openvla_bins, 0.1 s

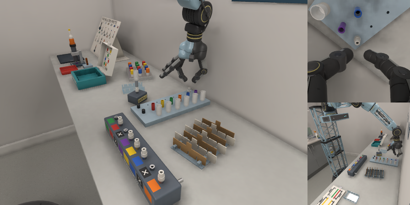R 164 -113 870, 2 78 62, -96 -15 22, 18, tips 0 -22 176, 30 123 159, 0 19 178, -30 124 157. Base. Camera 434, -2 -87 -50

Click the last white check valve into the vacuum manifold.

129 134 132 128 128 128 31 128 128 128 128 128 128 128 128 128 128 128 128 128 128 128
